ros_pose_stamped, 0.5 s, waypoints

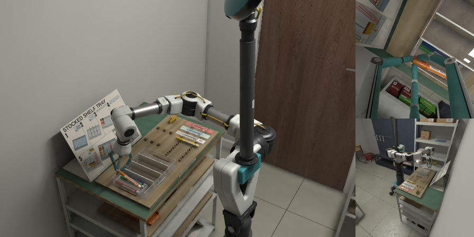R 577 167 95, 23 3 -97, -96 -12 -24, 11, tips 0 -11 199, 11 5 199, -11 6 199. Base. Camera -609 1147 1491, 52 -62 -59, -77 -64 0
pose: {position: {x: 0.5775, y: 0.1667, z: 0.0954}, orientation: {x: -0.743, y: 0.658, z: -0.078, w: 0.090}}
gripper: {position: 0.0109}
thumb: {thumb_x: 0.0000, thumb_y: -0.0105, thumb_z: 0.1986}
index: {index_x: 0.0107, index_y: 0.0054, index_z: 0.1992}
middle: {middle_x: -0.0115, middle_y: 0.0060, middle_z: 0.1993}
base: {forward: 0.0000, left: 0.0000, turn_left: 0.000}

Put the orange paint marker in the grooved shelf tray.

pose: {position: {x: 0.5775, y: 0.1660, z: 0.0712}, orientation: {x: -0.743, y: 0.658, z: -0.077, w: 0.089}}
gripper: {position: 0.0000}
thumb: {thumb_x: 0.0000, thumb_y: -0.0056, thumb_z: 0.1970}
index: {index_x: 0.0022, index_y: 0.0020, index_z: 0.1962}
middle: {middle_x: -0.0026, middle_y: 0.0026, middle_z: 0.1961}
